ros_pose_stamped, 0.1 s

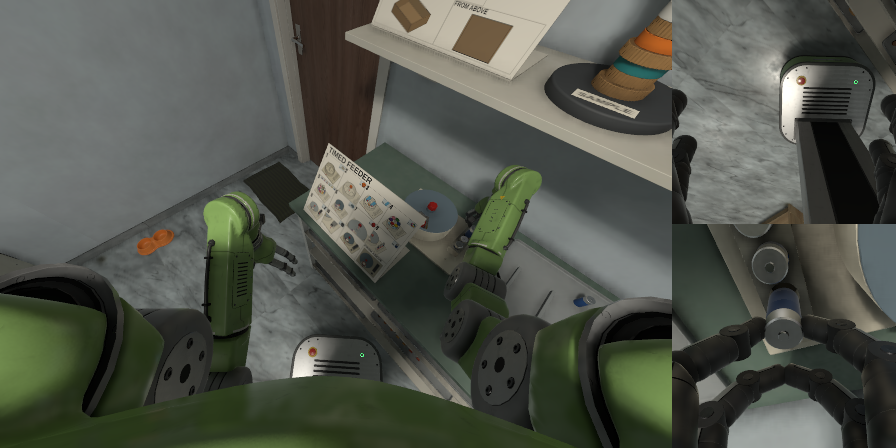R 543 -480 99, 8 -16 -98, 88 48 -1, 19, tips 18 -17 146, 18 17 146, -18 5 142, -18 -5 142. L 325 212 180, 0 0 -100, 0 -100 0, 126, tips 18 74 147, 18 -74 147, -18 -74 147, -18 74 147. Base. Camera 102 3 781, 53 3 -85, 6 -100 0
right_pose: {position: {x: 0.5435, y: -0.4800, z: 0.0990}, orientation: {x: 0.508, y: 0.857, z: -0.049, w: 0.075}}
right_gripper: {position: 0.0186}
right_thumb: {thumb_x: 0.0181, thumb_y: -0.0171, thumb_z: 0.1459}
right_index: {index_x: 0.0184, index_y: 0.0175, index_z: 0.1461}
right_middle: {middle_x: -0.0184, middle_y: 0.0051, middle_z: 0.1420}
right_ring: {ring_x: -0.0184, ring_y: -0.0052, ring_z: 0.1417}
left_pose: {position: {x: 0.3252, y: 0.2115, z: 0.1801}, orientation: {x: -1.000, y: 0.000, z: 0.001, w: 0.001}}
left_gripper: {position: 0.1261}
left_thumb: {thumb_x: 0.0184, thumb_y: 0.0740, thumb_z: 0.1466}
left_index: {index_x: 0.0184, index_y: -0.0741, index_z: 0.1465}
left_middle: {middle_x: -0.0184, middle_y: -0.0741, middle_z: 0.1465}
left_ring: {ring_x: -0.0184, ring_y: 0.0741, ring_z: 0.1465}
base: {forward: 0.0000, left: 0.0000, turn_left: 0.000}

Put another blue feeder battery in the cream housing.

right_pose: {position: {x: 0.5431, y: -0.4799, z: 0.0921}, orientation: {x: 0.508, y: 0.857, z: -0.048, w: 0.076}}
right_gripper: {position: 0.0041}
right_thumb: {thumb_x: 0.0181, thumb_y: 0.0053, thumb_z: 0.1358}
right_index: {index_x: 0.0184, index_y: -0.0136, index_z: 0.1302}
right_middle: {middle_x: -0.0184, middle_y: -0.0127, middle_z: 0.1324}
right_ring: {ring_x: -0.0184, ring_y: 0.0132, ring_z: 0.1322}
left_pose: {position: {x: 0.3250, y: 0.2113, z: 0.1802}, orientation: {x: -1.000, y: 0.000, z: 0.001, w: 0.001}}
base: {forward: 0.0001, left: 0.0000, turn_left: 0.000}
